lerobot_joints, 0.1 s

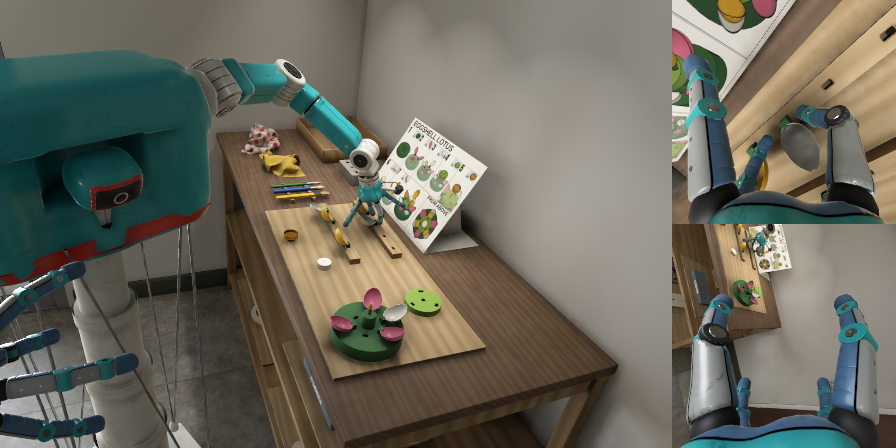R joints 79 70 -82 87 -3 60 154, 490 -176 429, -7 97 -24, 92 15 37, 126, tips 0 -73 123, 72 0 123, 0 72 123, -72 0 123. L joints -50 72 12 83 -106 41 -49, 102 765 59, 13 26 -96, 89 -46 0, 40, tips 0 26 123, 90 0 114, 0 -27 123, -96 0 108. Torso joints 602. Base. Camera 863 -262 769, -58 64 -51, 71 70 8
{"right_j1.pos": 79.0, "right_j2.pos": 70.2, "right_j3.pos": -81.7, "right_j4.pos": 87.2, "right_j5.pos": -2.6, "right_j6.pos": 60.1, "right_j7.pos": 153.7, "right_grip.pos": 100, "right_thumb_x.pos": 0.0, "right_thumb_y.pos": -72.6, "right_thumb_z.pos": 123.2, "right_index_x.pos": 72.4, "right_index_y.pos": 0.0, "right_index_z.pos": 123.3, "right_middle_x.pos": 0.0, "right_middle_y.pos": 72.4, "right_middle_z.pos": 123.3, "right_ring_x.pos": -72.4, "right_ring_y.pos": 0.0, "right_ring_z.pos": 123.3, "left_j1.pos": -49.8, "left_j2.pos": 71.9, "left_j3.pos": 11.8, "left_j4.pos": 82.6, "left_j5.pos": -106.3, "left_j6.pos": 40.6, "left_j7.pos": -48.9, "left_grip.pos": 31, "left_thumb_x.pos": 0.0, "left_thumb_y.pos": 26.3, "left_thumb_z.pos": 123.1, "left_index_x.pos": 90.1, "left_index_y.pos": 0.0, "left_index_z.pos": 113.8, "left_middle_x.pos": 0.0, "left_middle_y.pos": -26.6, "left_middle_z.pos": 122.7, "left_ring_x.pos": -96.4, "left_ring_y.pos": 0.0, "left_ring_z.pos": 108.4, "t1.pos": 601.9, "forward.pos": 0.0, "left.pos": 0.0, "turn_left.pos": 0.0}

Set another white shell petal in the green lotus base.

{"right_j1.pos": 79.0, "right_j2.pos": 70.2, "right_j3.pos": -81.7, "right_j4.pos": 87.1, "right_j5.pos": -2.6, "right_j6.pos": 60.1, "right_j7.pos": 153.7, "right_grip.pos": 100, "right_thumb_x.pos": 0.0, "right_thumb_y.pos": -72.5, "right_thumb_z.pos": 123.2, "right_index_x.pos": 72.3, "right_index_y.pos": 0.0, "right_index_z.pos": 123.3, "right_middle_x.pos": 0.0, "right_middle_y.pos": 72.3, "right_middle_z.pos": 123.3, "right_ring_x.pos": -72.3, "right_ring_y.pos": 0.0, "right_ring_z.pos": 123.3, "left_j1.pos": -49.5, "left_j2.pos": 71.8, "left_j3.pos": 11.5, "left_j4.pos": 82.3, "left_j5.pos": -106.4, "left_j6.pos": 40.5, "left_j7.pos": -48.6, "left_grip.pos": 30, "left_thumb_x.pos": 0.0, "left_thumb_y.pos": 23.8, "left_thumb_z.pos": 123.1, "left_index_x.pos": 94.9, "left_index_y.pos": 0.0, "left_index_z.pos": 109.5, "left_middle_x.pos": 0.0, "left_middle_y.pos": -24.6, "left_middle_z.pos": 122.7, "left_ring_x.pos": -95.8, "left_ring_y.pos": 0.0, "left_ring_z.pos": 108.5, "t1.pos": 601.9, "forward.pos": 0.2, "left.pos": 0.1, "turn_left.pos": 0.0}
